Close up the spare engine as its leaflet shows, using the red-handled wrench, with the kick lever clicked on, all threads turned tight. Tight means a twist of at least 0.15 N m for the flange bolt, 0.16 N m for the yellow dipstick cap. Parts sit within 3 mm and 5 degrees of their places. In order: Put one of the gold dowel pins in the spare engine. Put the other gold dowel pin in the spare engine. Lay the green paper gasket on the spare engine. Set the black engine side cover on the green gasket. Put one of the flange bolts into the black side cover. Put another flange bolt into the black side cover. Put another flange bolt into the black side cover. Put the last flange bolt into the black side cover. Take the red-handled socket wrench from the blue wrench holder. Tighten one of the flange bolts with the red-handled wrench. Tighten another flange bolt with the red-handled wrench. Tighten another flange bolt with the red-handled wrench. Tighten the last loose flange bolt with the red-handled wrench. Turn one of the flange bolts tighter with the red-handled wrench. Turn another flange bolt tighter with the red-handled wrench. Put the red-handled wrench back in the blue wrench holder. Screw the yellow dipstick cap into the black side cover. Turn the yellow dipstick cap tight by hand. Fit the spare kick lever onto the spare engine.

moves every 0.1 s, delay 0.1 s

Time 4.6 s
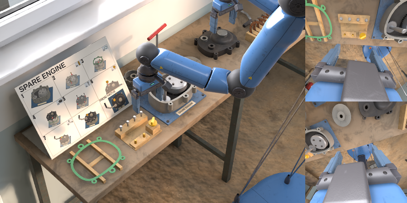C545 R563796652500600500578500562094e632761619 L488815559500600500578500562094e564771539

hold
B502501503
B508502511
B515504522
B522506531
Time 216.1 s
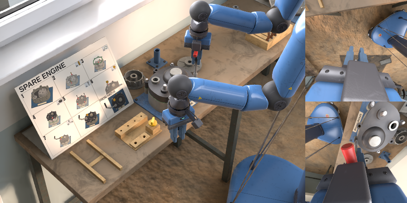C545 R534809611500600500401500515009e610771628 L514814518500600500588500547019e591773527

R500505500
R501505500
hold
R500500500
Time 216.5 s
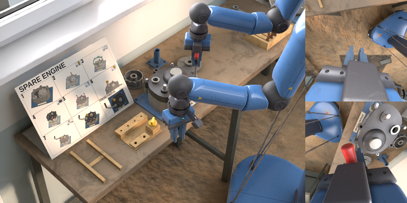C545 R534811611500600500401500511009e610771628 L514814518500600500588500547019e591773527

hold
hold
R500500500500522501500
R499500501500545500500
R499500501500553500500
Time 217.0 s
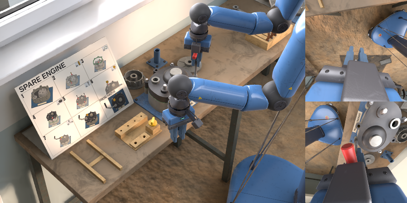C545 R534811611500600500406500534009e610771628 L514814518500600500588500547019e591773527

R499500501500553500500
R499500501501553500500
R500500501500554500500
R500500502500554500500
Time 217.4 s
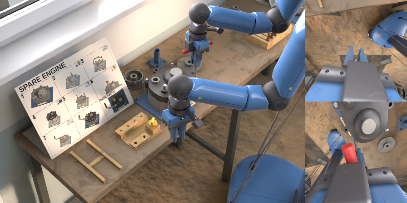C545 R534811612500600500461500592009e610771628 L514814518500600500588500547019e591773527

R500500502500553500500
R500500501500553500500
R501500501501554500500
R501500501501554500500
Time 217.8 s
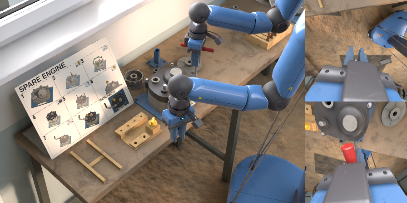C545 R534811612500600500541500591009e610771628 L514814518500600500588500547019e591773527

R501500501500553500500
R501500501500553500500
R501500501500552500500
R501500501500545500500
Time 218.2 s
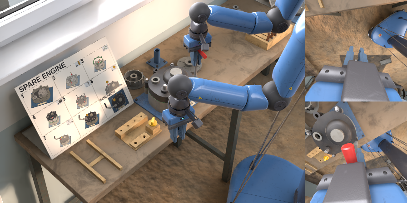C545 R534811612500600500595500532009e610771629 L514814518500600500588500547019e591773527

R501500500500536500500
R501500500501526500500
R500500500501517500500
R500500500500509500500
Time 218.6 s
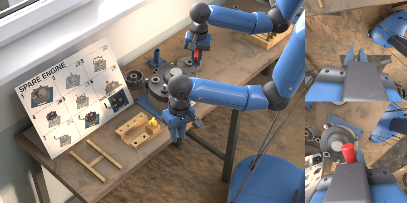C545 R535811612500600500598500483009e610772629 L514814518500600500588500547019e591773527

hold
hold
hold
hold
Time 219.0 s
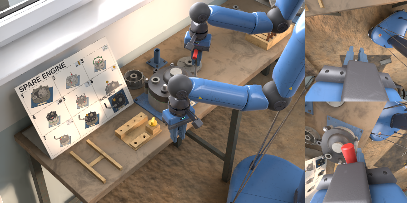C545 R535811612500600500597500477009e610771629 L514814518500600500588500547019e591773527

hold
R500501501
hold
hold
R500497500
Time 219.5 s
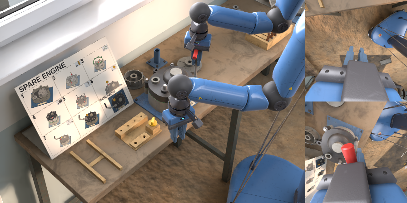C545 R535811612500600500597500478009e610771629 L514814518500600500588500547019e591773527

R500493500
R500490500
R499490500500496500500
R493490497500479500500
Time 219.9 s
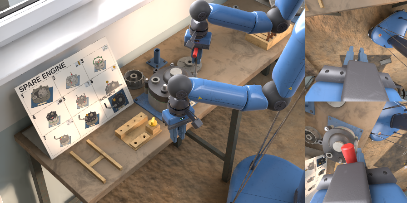C545 R535808613500600500598500479009e610771628 L513814518500600500588500547019e591773527

R487491495500461500500
R482493493500451500500
R480495492500448500500
R480496492500448500500
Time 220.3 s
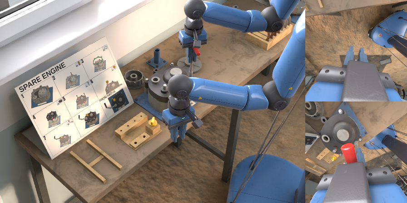C545 R528805610500600500592500538009e604769627 L514814518500600500588500547019e591773527

R480497492500447500500
R480497493499447500500
R479497494499447501500
R479497496500447501500
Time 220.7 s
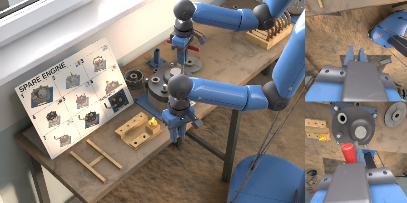C545 R519804607500600500535500594009e595765625 L514814518500600500588500547019e591773527

R479497497500447500500
R478497498500447500500
R478497500500447501500
R479497501500447501500
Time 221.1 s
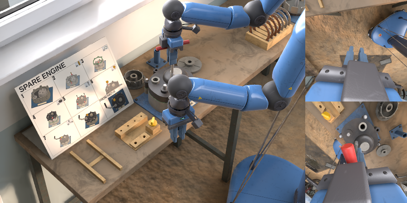C545 R509803605500600500456500590009e587760623 L514814518500600500588500547019e591773527

R479497503500447500500
R479496504500447500500
R479497505500446500500
R479498506500447501500
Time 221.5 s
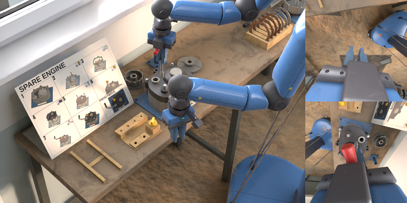C545 R500803607500600500404500529009e578754622 L514814518500600500588500547019e591773527

R479499507500447501500
R480501506500447501500
R481503506500448500500
R486507505500454500500
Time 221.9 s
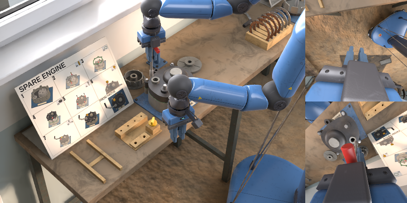C545 R490803609500600500413500450009e570746623 L514814518500600500588500547019e591773527

R492509503500463501500
R497506501500479501500
hold
R501498499500499500500
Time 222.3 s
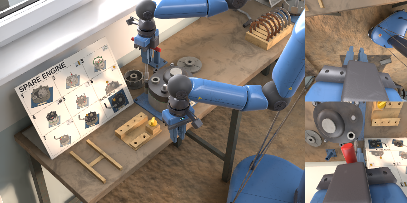C545 R487807611500600500444500417009e566741623 L513814518500600500588500547019e591773527

hold
R500500500
R500502500
R501504500
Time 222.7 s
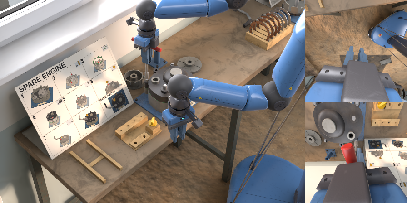C545 R487807610500600500444500417009e566741623 L514814518500600500588500547019e591773527

R501505500
R501505499
R500504499
R501504500
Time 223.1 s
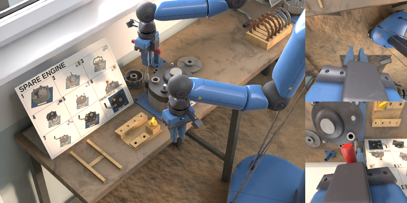C545 R487809610500600500444500417009e565741623 L514814518500600500588500547019e591773527

hold
hold
hold
hold
R500500500500522500500
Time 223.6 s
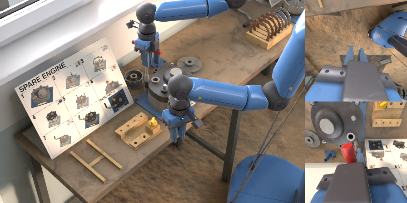C545 R487810610500600500444500417009e565741623 L514814518500600500588500547019e591773527

R499500499500545500500
R499500500500553500500
R499500500500553500500
R499500500500553500500
